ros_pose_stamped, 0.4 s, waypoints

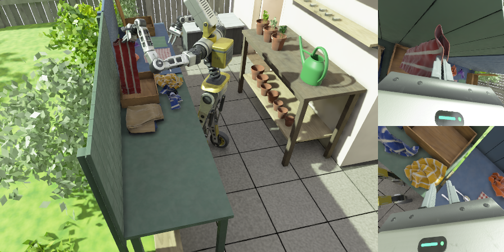R 458 -134 1108, 22 57 -79, 97 0 26, 26. L 514 385 1330, 76 5 -65, 52 -64 56, 3. Base. Camera -727 1748 2112, 36 -65 -66, -89 -46 -3
right_pose: {position: {x: 0.4578, y: -0.1337, z: 1.1077}, orientation: {x: -0.642, y: -0.696, z: -0.298, w: 0.119}}
right_gripper: {position: 0.0262}
left_pose: {position: {x: 0.5144, y: 0.3855, z: 1.3298}, orientation: {x: 0.818, y: 0.395, z: 0.386, w: 0.158}}
left_gripper: {position: 0.0027}
base: {forward: 0.0000, left: 0.0000, turn_left: 0.000}

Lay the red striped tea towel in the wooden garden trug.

right_pose: {position: {x: 0.4581, y: -0.1339, z: 1.1082}, orientation: {x: -0.642, y: -0.696, z: -0.299, w: 0.119}}
left_pose: {position: {x: 0.5149, y: 0.3852, z: 1.2781}, orientation: {x: 0.823, y: 0.394, z: 0.384, w: 0.141}}
left_gripper: {position: 0.0009}
base: {forward: -0.0001, left: 0.0000, turn_left: 0.000}
